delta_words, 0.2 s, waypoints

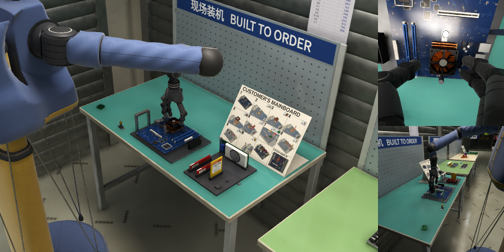R -68 1221 1969, 1 100 0, -67 1 74, 81, tips 0 -52 177, 15 51 178, -15 51 179. Base. Camera 1309, 0 54 84, 100 -1 0

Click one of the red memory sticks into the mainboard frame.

R right 10 up 19 near 22 tipnear 1 ccw 7 tipright 1 open 40t500478500i500523500m500523500 B500500500
